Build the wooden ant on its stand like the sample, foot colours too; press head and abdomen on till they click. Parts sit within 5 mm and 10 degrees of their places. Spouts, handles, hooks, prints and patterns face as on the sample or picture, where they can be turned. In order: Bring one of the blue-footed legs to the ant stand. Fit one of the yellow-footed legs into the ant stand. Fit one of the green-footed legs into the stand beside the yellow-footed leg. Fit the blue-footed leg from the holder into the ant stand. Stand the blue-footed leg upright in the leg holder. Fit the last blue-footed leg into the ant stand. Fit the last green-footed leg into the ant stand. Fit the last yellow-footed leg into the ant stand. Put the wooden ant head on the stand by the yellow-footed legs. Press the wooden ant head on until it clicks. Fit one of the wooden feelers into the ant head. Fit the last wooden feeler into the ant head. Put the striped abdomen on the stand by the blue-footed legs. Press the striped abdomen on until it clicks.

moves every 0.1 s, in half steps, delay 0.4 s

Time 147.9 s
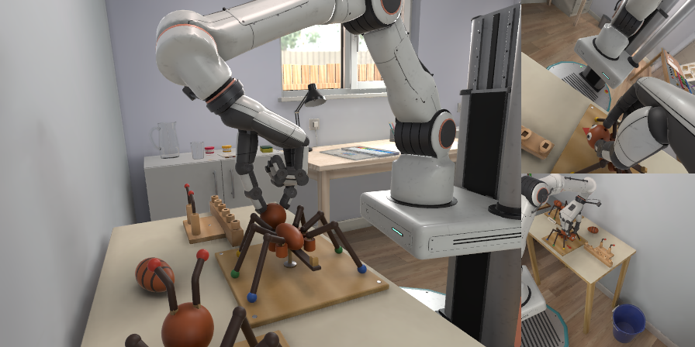C512 R501543391498600500595502532013t521542676i522590678m509562606r486557594l470555585e558453427

Rt502504499i500498500
R502528502
Rt502505499
Ri500497500
Rt502506500
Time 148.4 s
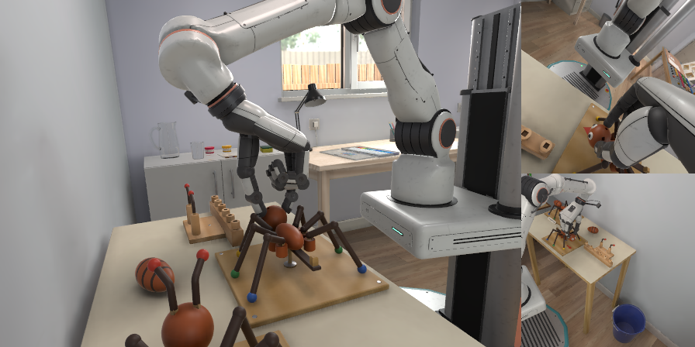C512 R502544391498600499595502532015t520540677i521591678m509562606r486557594l470555585e558453427

R502530502t502507500
R502532502
R502536502t503508499i500496500
R502538502
Rt503509499
hold
Rt503509498i500495499
Rt503510498
R502536502t503508498i500496499
R502520502
R502506502i500497500
R502494502t504509499
R502484502
R502486502t503507498
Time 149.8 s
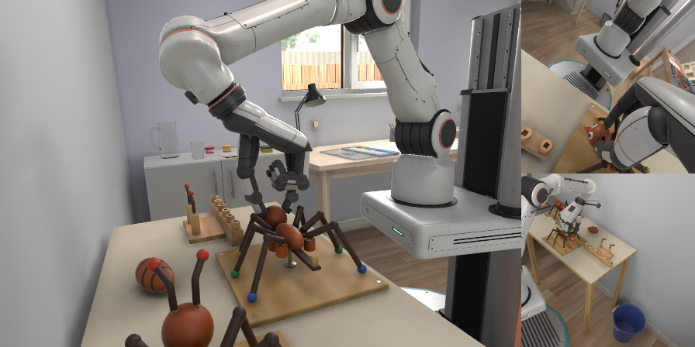C512 R502544391498600499595502532015t521540677i521592678m509562606r486557594l470555585e558453427

Rt501504499i501500500m499500500
Rt499500499i500502500
Rt499498500
R502496502t499497500i500502500
R502486502t498496501
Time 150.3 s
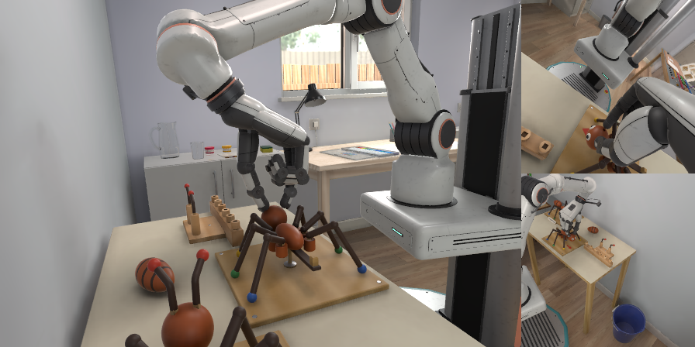C512 R502542391499600500595501533007t524548675i522589678m509562606r486557594l470555585e558453427

R500474504500498500500t498499501i501498500
R491462511500494500500t498502501i500496500
R483456517500488500500i500496500
R479468521500476500500t500503499i500497499m499500499r500500499l500500499
R479486521500468500500t501512497i502488497m500500496r500500496l500500497
R481496519502464500500t500502500i500498500m500500499r499500500l500500499
R483498519502464500500t500506498i501494498m500500498r500500498l500500498
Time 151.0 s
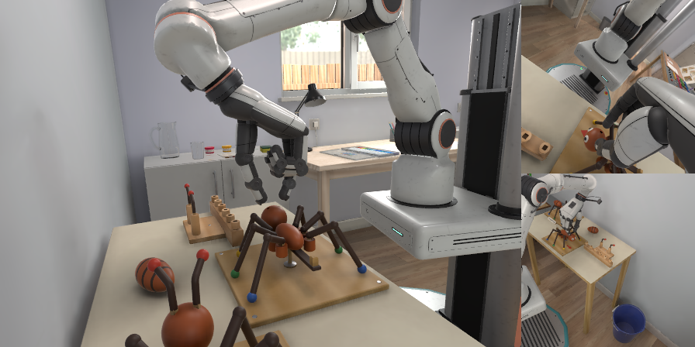C512 R501537392499600500594501534009t522545676i523589678m508562606r486557594l470555585e559452428

R483500519502464500500t499494502i499506502m500500502r500500502l500500502
R483498519502462500500
R483498517502462502500
R483498517500464502500
R485498519500464500500
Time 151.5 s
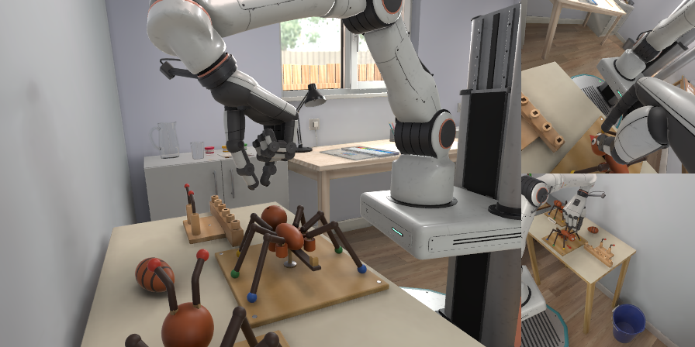C512 R495533396499600499581501559000t522553675i524581677m508562604r486557592l470556583e559453427

R485496519502464500500i499500500
R483498517502464502500m501500500
R483498517500464502500i499500500
R485496519500466502500
R485496519500466502500
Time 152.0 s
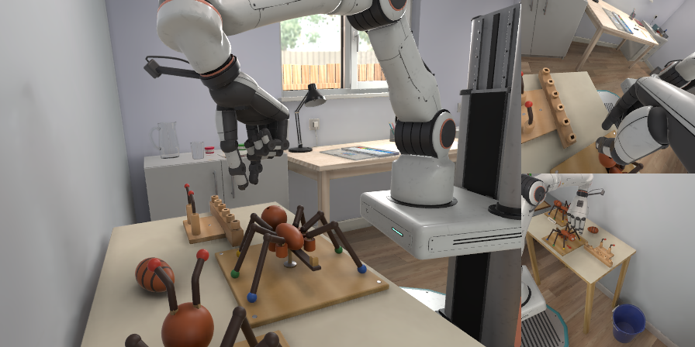C512 R490532401499600499555501583005t521548677i523585678m508562605r486557594l470555585e561451427

R483498517500464502500
R483498517502464500500
R485496517502464500500
R483498519500464502500
R483498519500464502500
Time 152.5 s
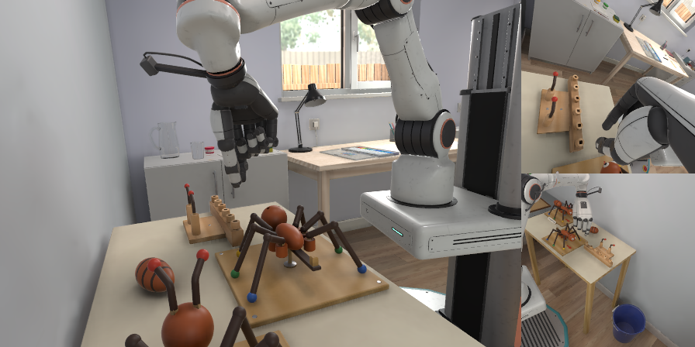C512 R485532405499600500524500597005t521547677i522586678m509562605r486557594l470555585e566448429

R485498519500464502500
R485498519500466502500
R483496519500466502500
R483496517500464502500
R485498517500464502500
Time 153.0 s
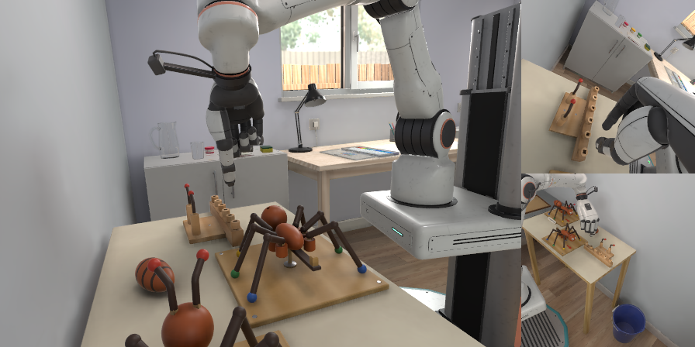C512 R480532410500600501489499599005t521547677i522586678m509562605r486557594l470556585e572444433

R485498519500466502500
R483498519498466502500
R483498517498464500500
R483498517500464502500
R483498519500464502500
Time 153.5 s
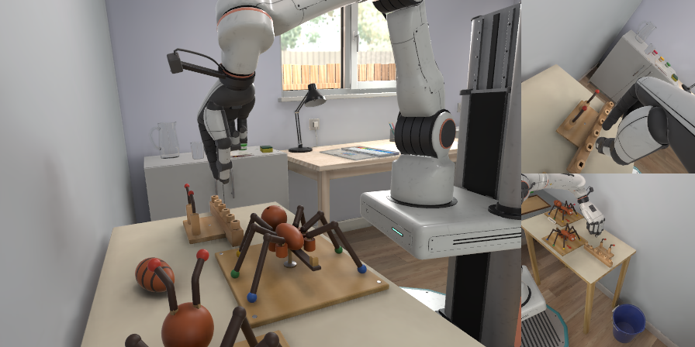C512 R475532414499600501456499590005t521547677i522586678m509562605r486557594l470556585e578440439

R485498519500464502500
R483498519498466502500
R483500517498466502500
R483500519498464502500
R483500519500464502500
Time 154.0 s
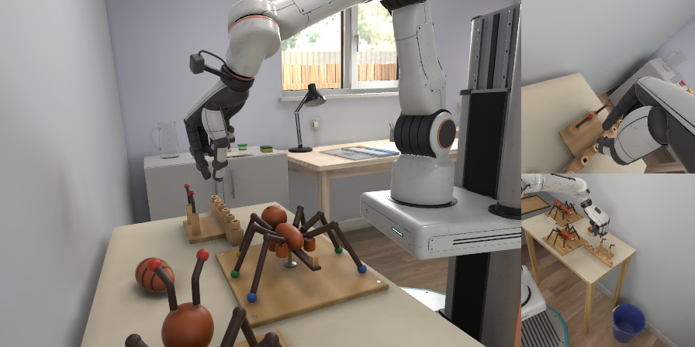C512 R470532418500600501429499570005t521547677i522586678m509562605r486557594l470556585e584437445

R483500519500464502500
R483500517498464502500
R483502517498466502500
R483504517498466502500
R483504517498464500500
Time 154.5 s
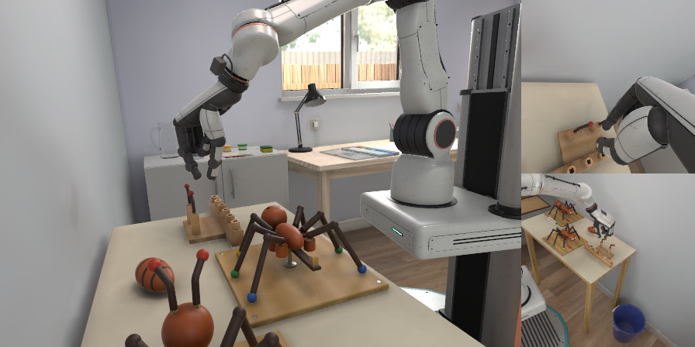C512 R465532423499600501409499542005t521547677i522586678m509562605r486557594l470556585e588436449

R483502519498464500500
R483504519498466502500
R483506519498466502500
R481510519498468502500
R481516519498470502500
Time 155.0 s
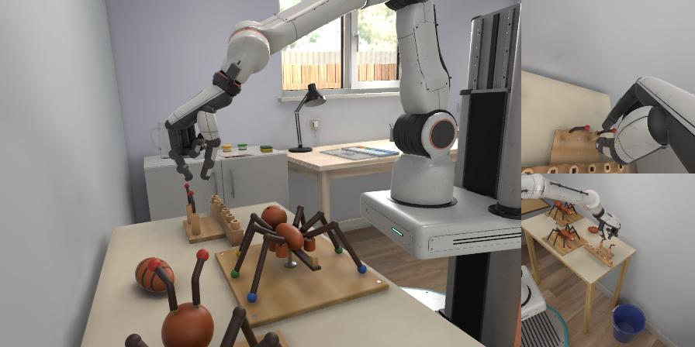C512 R460534427500600501400499508005t521547677i522586678m509562605r486557594l470556585e588436452

R485528515498480500500
R491534509498492500500
R498534504
R502524502
R502512502
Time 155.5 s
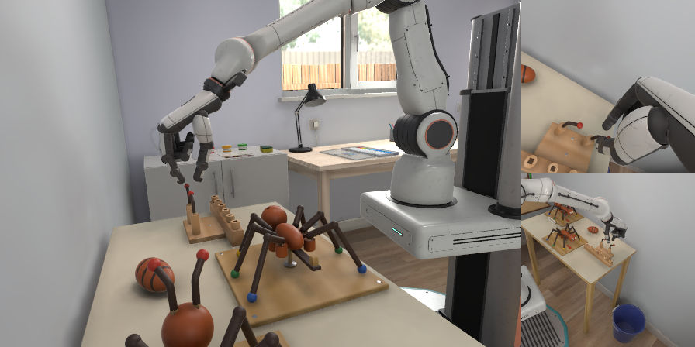C512 R455537432499600501403499477005t521547677i522586678m509562605r486557594l470556585e583437454

hold
hold
hold
hold
R502498500t500503499i500497499
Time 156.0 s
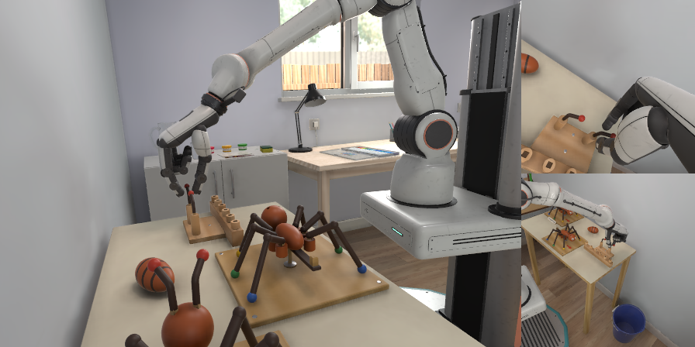C512 R453544433499600501404499473005t521547677i522586678m509562605r486557594l470556585e578438454

Rt501505499i501495499m500500497r500500497l501500497
Rt500505500i500495500m499500500r499500500l501500500
R502498500r500500501
Rt500503501i500497501m500500502
Rt500504500i501495500
Rt500505500i501494500
Rt500503499i500496499m500500499r500500499l500500499
Rt501506498i501494498m500500496r500500496l500500497
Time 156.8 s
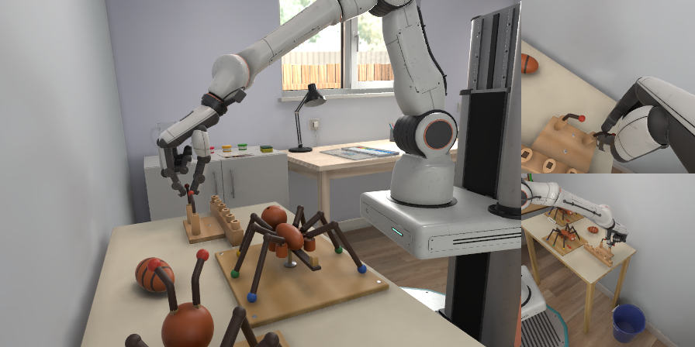C512 R453544433499600501404499473000t521552677i523580678m508562605r486557593l470555584e579438454

Ri501495497m500499495l501500496
Rm500500495r500500496l501501496
Rm500500495r500500496l501501496
hold
Rm500500496r499501497l500501497
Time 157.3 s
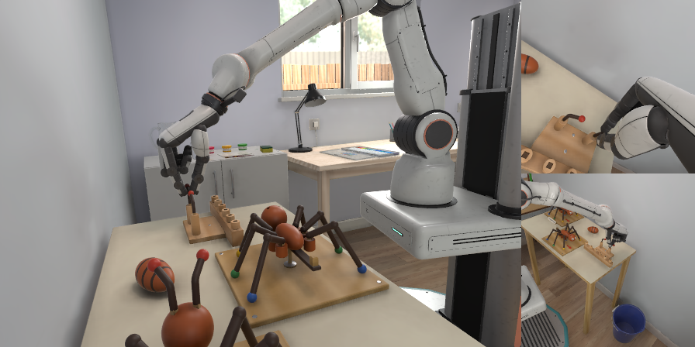C512 R453544433499600501404499473000t521554677i523578679m509562604r486557592l470555583e579438454

R502496500t501506498i501493498m500501497
R502488500t501512496i502487496r500502498
R502478500t502517494i503482494m500501497r500501497l500501498
R502464500500498500500m500501496r500501497l500501497
R506452496500496500500t502517494i503482493m500501496r499501497l500501497
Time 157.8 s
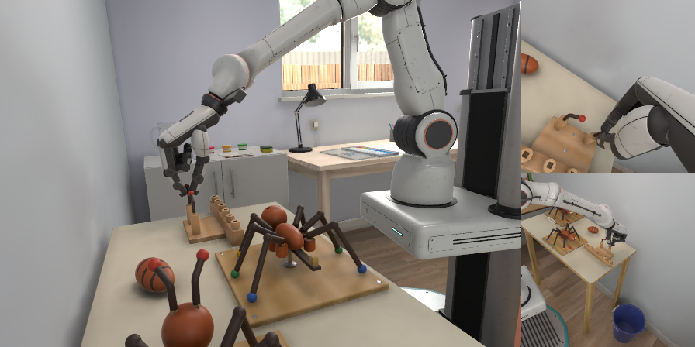C512 R453544433499600501404499473000t521555677i523579678m509562597r486557586l470557578e579438454

R523440480500488500500r500501497l500501498
R545436459502480500500m500500498r500502498
R562448442502474500500
R575466433500472500500
R581482429500472498500
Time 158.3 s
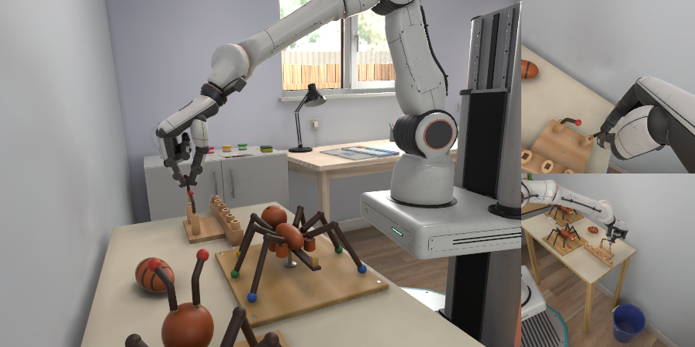C512 R454537432499600501404499472000t521555676i523578678m509564591r486559582l469559574e582437454

R581490427500472498500
R581498425500470498500
R581502425500470498500
R581504427500470498500
R579506431498474498500
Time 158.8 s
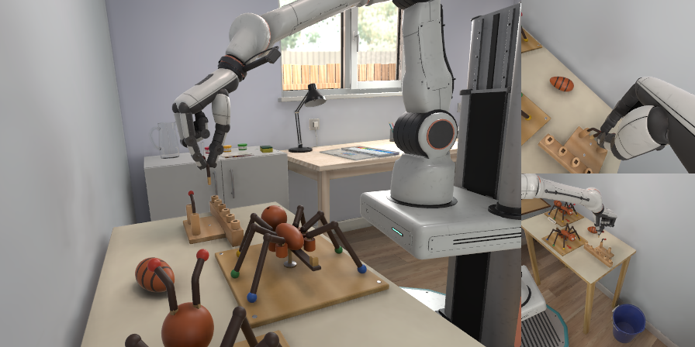C512 R470525417497600502413499451000t521555677i523577678m509564589r486561580l469559573e596435454

R566510442498480498500
R547514459498488498500
R526520478
R511522493
R504512500
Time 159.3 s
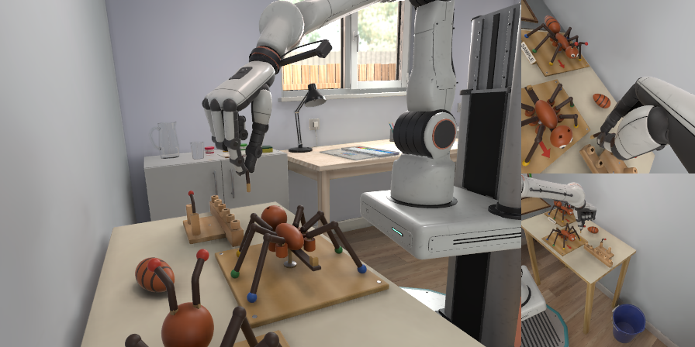C512 R491526397496600503429499430000t521555676i523577678m509564589r486561580l469559573e607434457

R502504502
hold
hold
hold
R500500500500502502500
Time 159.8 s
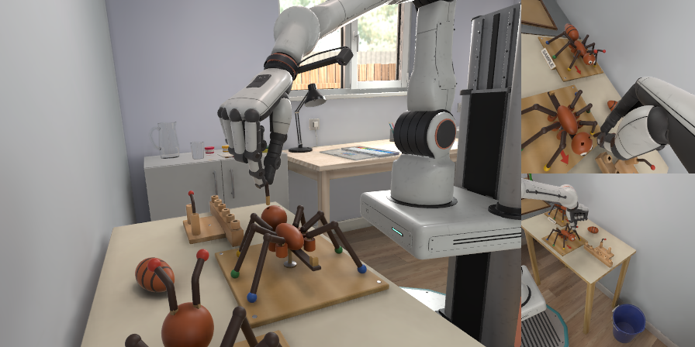C512 R498530391497600503432500426000t521555676i523577678m509564589r486561580l469559573e608434457

R500500500500506502500
R502502500
R502504502
R500506502
R500506502
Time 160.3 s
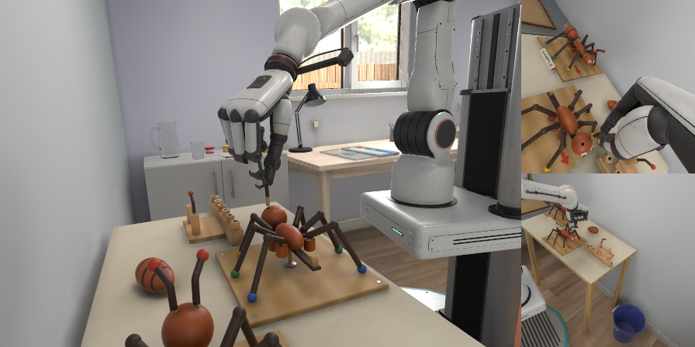C512 R498531391496600502432499427000t521555676i523577678m509564589r486561580l469559573e608434458

hold
R502502502
R502502500
hold
hold
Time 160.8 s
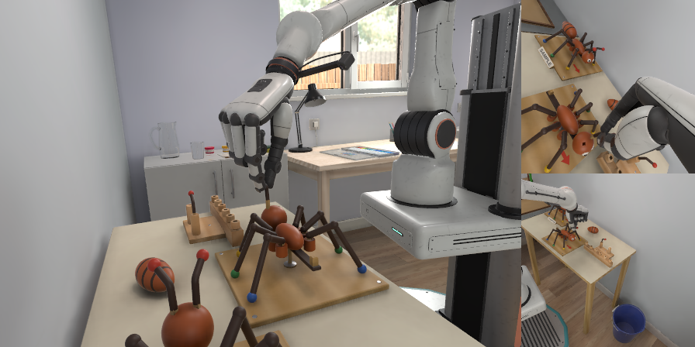C512 R498532391496600502431499428000t521555676i523577678m509564589r486561580l469559573e608434458

R500500502
Rt503520493i503481493r499501499l501500499
R500502502t504522492i504479492
R500506502500502498500t504523492
R502508502
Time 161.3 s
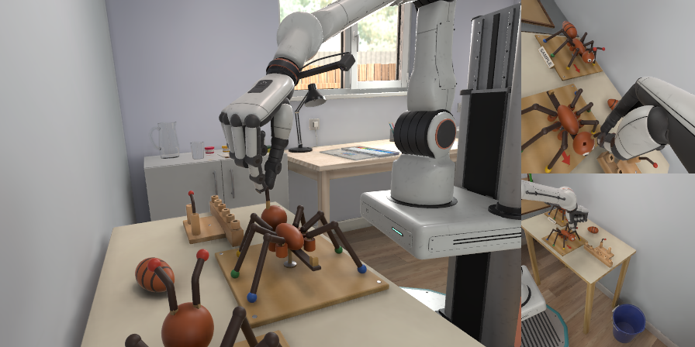C512 R498532391496600502431499428000t521555676i523577678m509564589r486561580l469559573e608434458

R502506500498502498500i502478491
hold
R500502502
hold
hold
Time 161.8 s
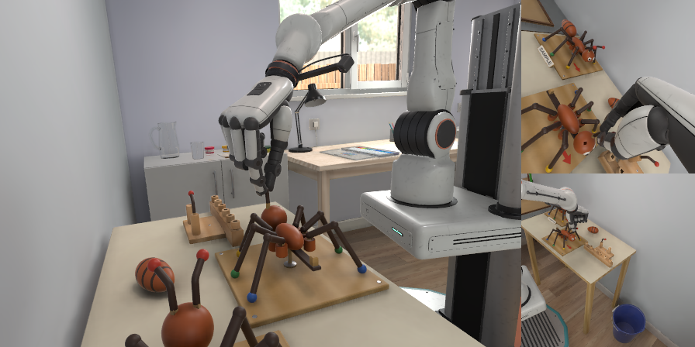C512 R498534391497600502430500429000t522556676i525578679m509564589r485561580l469559572e607434457

R502504502
R502508502
R500508502
R500508500
hold
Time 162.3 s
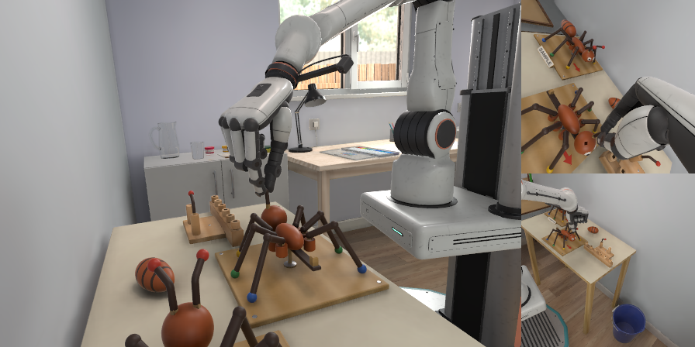C512 R498534391498600502430500429000t521556676i523578678m509564589r485561580l469559572e607434457

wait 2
R502502502t502511496i502489496
R502500502t500501500i500499500l500500501
R500500500t500499500i500501500l500500501
Rt500499500i500501500l501500500
Rt501498500i500502500l501500500
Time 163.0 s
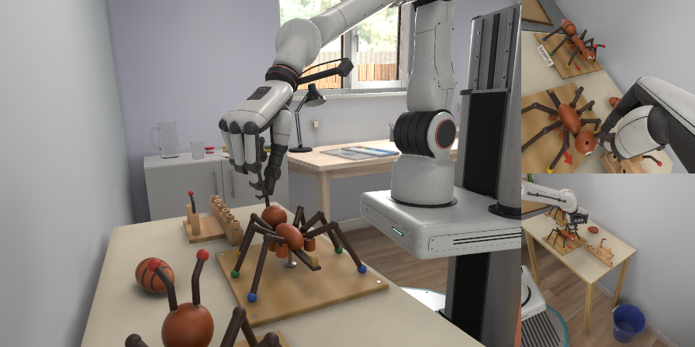C512 R498535391497600502430499429000t521556676i523578678m509564589r485561580l469559572e607434457

R500498500t500498500i499503500
R500486500t500496499i499505499m500498504r500497504l501498503
R498470502t500499500i499502500m500497506r501497505l501498505
R483452513500504500500t500496500i499504500m500497506r500499503l500499505
R462444526500510500500m500500509r500499508l500499503
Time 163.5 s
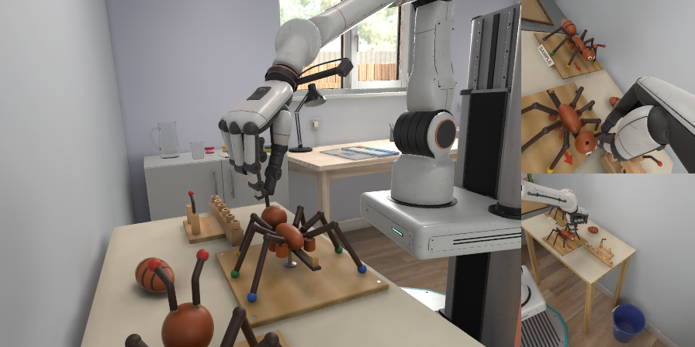C512 R498535391498600502430500429000t521553677i523580679m509564589r485561580l469559572e606434457

R437456542498520500500l500500502
R418476553500528500500m499501506r500499507l501500502
R410492558500532500500m499500503l501500502
R408500560500534500500m500500503r500500502l501500502
R410516560500534502500l500500502
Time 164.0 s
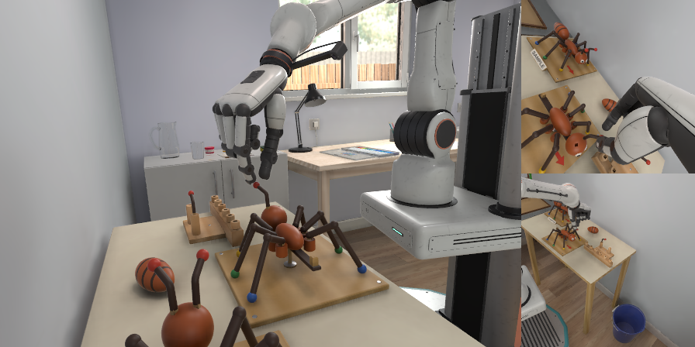C512 R494526393497600502427499432004t521548677i522585678m509561598r486558586l469557578e607434457

R416530556500532502500l500500502
R435554546500530502500l500500502
R454568531502526502500
R477568516502516504500l501499501
R491554507l501499501
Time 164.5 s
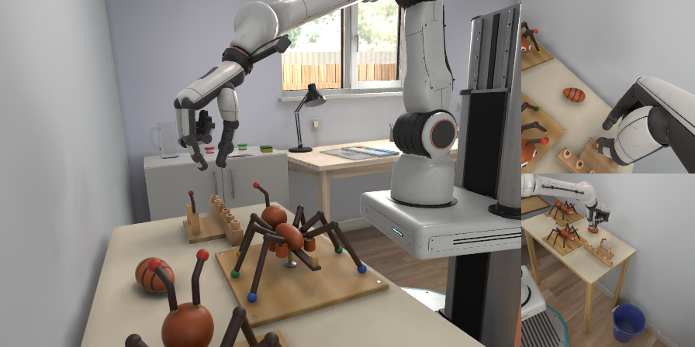C512 R470525408499600500410500456005t521547677i522586678m509561605r486558593l469557581e595435453

R502538504l501499501
R504526502
R502514500
Rl500500501
hold
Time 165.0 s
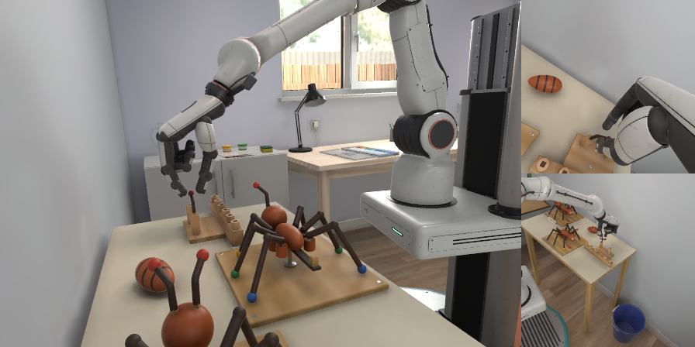C512 R459540415499600500404499473005t521547677i522586678m509561605r486557593l469556583e583437451

hold
R502498502500502500500t500502499i500497499
Rt501505499i501495499m500500497r500500497l501500497
Rt500504500i500495500m500500501r500500501l501500500
Ri500497501
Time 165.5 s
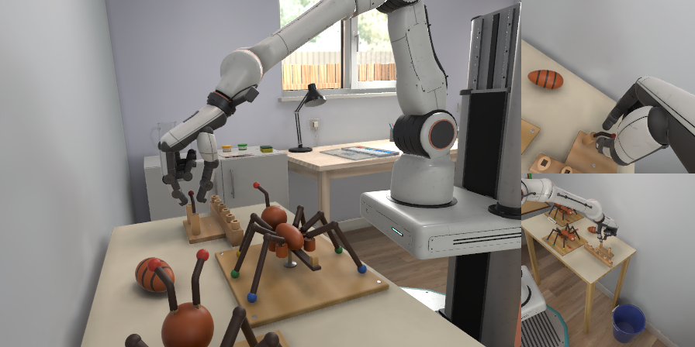C512 R459544415498600500404499472005t521547677i522586678m509561605r486557593l469556585e582437451

Rt500502501i501497501r500500502
Rt500503500i501495500
Rt500504500i501493499
Rt500501500i500497499
Rt501505498i501494498m500500497r500500497l500500498
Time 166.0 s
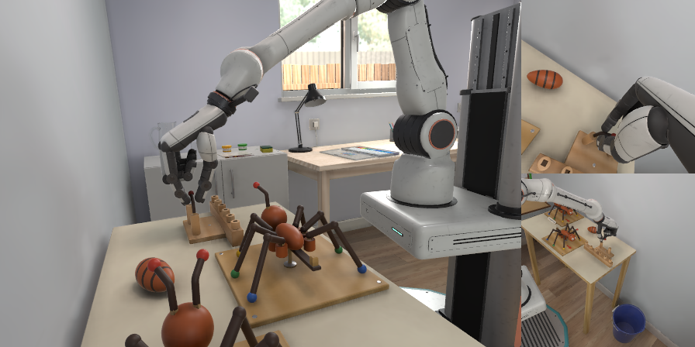C512 R459544415498600501404499473000t521552676i523581679m509561606r486557594l470556585e582437451

Rt501506498i501495498m500499495r500500496l500500496
Rt501507498i501494498r500500496
Rm500500495r500500496l501501496
Rt500506499m500500495r500500496l501501497
Rm500500496r500501496l501501497
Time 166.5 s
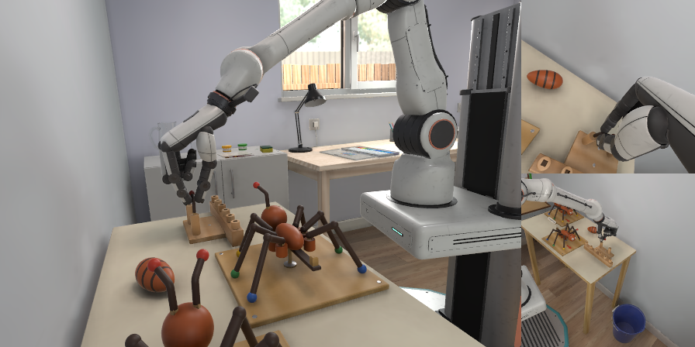C512 R459544415498600501404499473000t521553677i523578679m509562604r486557592l470556583e582437451

R502496500t500508498i501492498m500501497l500501498
R502488500t501513496i502487496m500501497r499501498l500501498
R502478502t502518494i503481493m500501497r499501497l500501497
R500466502m500501496r500501497l500501497
R502454500500502500500t502519494i503481493r500501497l500501497
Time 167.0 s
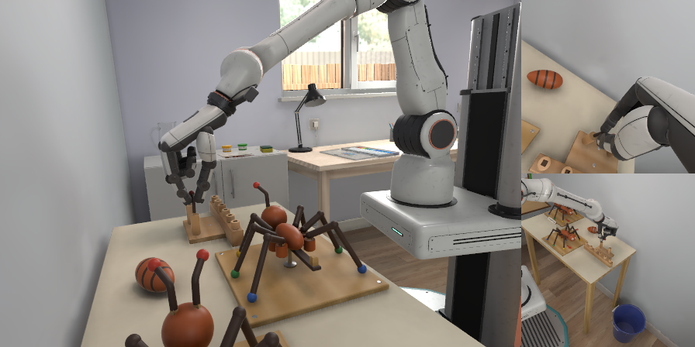C512 R459544415499600501404499473000t521553677i523578678m509561597r486558586l470557578e582437451

R506432496502508498500i503482493m500501497r500501497
R515414493502516498500m500501498r500502498
R531410486502520498500
R548414477502522498500
R564428466502524498500m500500499r499501499l500500499
